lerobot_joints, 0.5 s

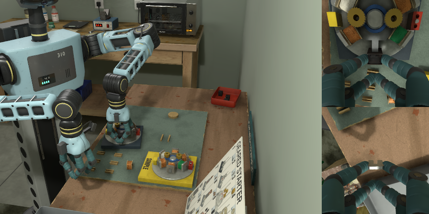R joints 93 40 -88 80 -89 94 -151, 552 -214 121, 0 0 -100, 98 20 0, 18, tips 19 -16 130, 19 18 131, -19 5 130, -19 -4 131. L joints 107 22 -112 101 -77 73 115, 439 46 66, 0 1 -100, 75 66 1, 16, tips 19 15 130, 19 -17 131, -19 -5 130, -19 4 130. Torso joints 669. Base. Camera 1252 -618 733, -60 66 -46, 74 67 -1
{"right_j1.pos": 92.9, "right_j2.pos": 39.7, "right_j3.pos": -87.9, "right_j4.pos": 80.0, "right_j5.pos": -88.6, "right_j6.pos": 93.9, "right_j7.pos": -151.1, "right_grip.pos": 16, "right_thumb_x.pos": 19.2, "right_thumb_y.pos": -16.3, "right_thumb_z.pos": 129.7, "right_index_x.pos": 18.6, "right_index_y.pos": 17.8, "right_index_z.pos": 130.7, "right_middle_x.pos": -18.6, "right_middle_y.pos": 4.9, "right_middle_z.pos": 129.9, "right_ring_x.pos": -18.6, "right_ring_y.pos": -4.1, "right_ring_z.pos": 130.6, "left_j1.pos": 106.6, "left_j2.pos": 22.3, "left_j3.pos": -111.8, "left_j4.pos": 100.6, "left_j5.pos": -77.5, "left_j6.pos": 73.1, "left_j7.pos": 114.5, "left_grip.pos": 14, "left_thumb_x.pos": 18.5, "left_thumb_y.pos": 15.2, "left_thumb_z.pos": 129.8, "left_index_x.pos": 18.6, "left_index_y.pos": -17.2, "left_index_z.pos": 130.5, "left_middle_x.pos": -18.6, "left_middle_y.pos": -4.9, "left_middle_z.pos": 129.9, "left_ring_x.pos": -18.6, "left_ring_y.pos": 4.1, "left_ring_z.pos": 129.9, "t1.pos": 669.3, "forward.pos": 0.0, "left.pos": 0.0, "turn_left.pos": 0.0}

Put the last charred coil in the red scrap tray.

{"right_j1.pos": 92.9, "right_j2.pos": 39.7, "right_j3.pos": -87.9, "right_j4.pos": 80.2, "right_j5.pos": -88.6, "right_j6.pos": 93.9, "right_j7.pos": -151.0, "right_grip.pos": 3, "right_thumb_x.pos": 18.2, "right_thumb_y.pos": 11.9, "right_thumb_z.pos": 114.6, "right_index_x.pos": 17.6, "right_index_y.pos": -27.1, "right_index_z.pos": 95.7, "right_middle_x.pos": -18.6, "right_middle_y.pos": -33.4, "right_middle_z.pos": 95.3, "right_ring_x.pos": -18.6, "right_ring_y.pos": 36.3, "right_ring_z.pos": 93.0, "left_j1.pos": 109.9, "left_j2.pos": 24.7, "left_j3.pos": -107.8, "left_j4.pos": 98.1, "left_j5.pos": -73.5, "left_j6.pos": 79.2, "left_j7.pos": 104.0, "left_grip.pos": 1, "left_thumb_x.pos": 18.4, "left_thumb_y.pos": -14.3, "left_thumb_z.pos": 112.8, "left_index_x.pos": 18.6, "left_index_y.pos": 25.5, "left_index_z.pos": 99.6, "left_middle_x.pos": -18.6, "left_middle_y.pos": 33.2, "left_middle_z.pos": 95.5, "left_ring_x.pos": -18.6, "left_ring_y.pos": -33.8, "left_ring_z.pos": 94.7, "t1.pos": 669.4, "forward.pos": 0.1, "left.pos": -0.2, "turn_left.pos": 0.0}
